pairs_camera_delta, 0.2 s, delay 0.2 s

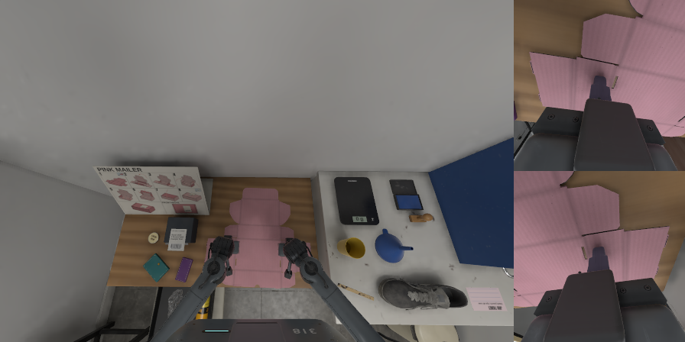R 137 361 860, 0 36 93, 100 2 -1, 0. L -122 352 863, 0 36 93, 100 2 -1, 0. Base. Head 0 69. Camera 1747, 0 -36 -93

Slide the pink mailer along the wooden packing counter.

R: position x=+0 y=+24 z=-6 rotation rx=-0.5 ry=-0.2 rz=-0.5 grip=+1 | L: position x=-1 y=+28 z=-8 rotation rx=-0.5 ry=-0.2 rz=-0.5 grip=+1 | base forward=+0 left=+0 turn_left=+0.0 | head pan=+0.1 tilt=+0.0
